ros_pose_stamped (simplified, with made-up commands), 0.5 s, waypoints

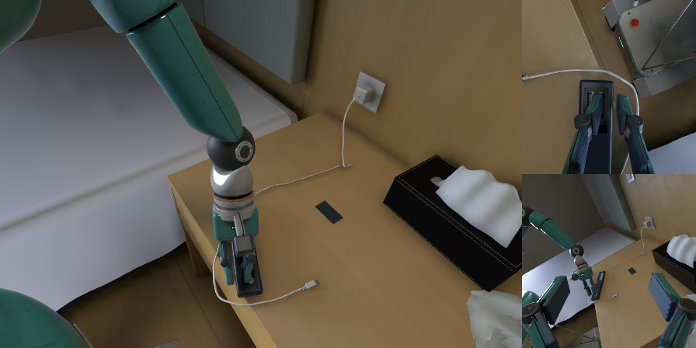R 578 -259 844, 23 97 -8, 88 -24 -41, 96. L 429 127 559, -20 -36 -91, -90 43 3, 20. Camera 316 -91 1058, 41 57 -71, 82 -57 2
right_pose: {position: {x: 0.5781, y: -0.2586, z: 0.8444}, orientation: {x: -0.658, y: -0.324, z: -0.432, w: 0.525}}
right_gripper: {position: 0.0960}
left_pose: {position: {x: 0.4290, y: 0.1274, z: 0.5589}, orientation: {x: 0.526, y: -0.824, z: 0.099, w: 0.186}}
left_gripper: {position: 0.0200}

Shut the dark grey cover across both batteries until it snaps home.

right_pose: {position: {x: 0.5789, y: -0.2581, z: 0.8445}, orientation: {x: -0.658, y: -0.324, z: -0.432, w: 0.524}}
left_pose: {position: {x: 0.4604, y: 0.1292, z: 0.5869}, orientation: {x: 0.624, y: -0.747, z: 0.160, w: 0.165}}
left_gripper: {position: 0.0202}
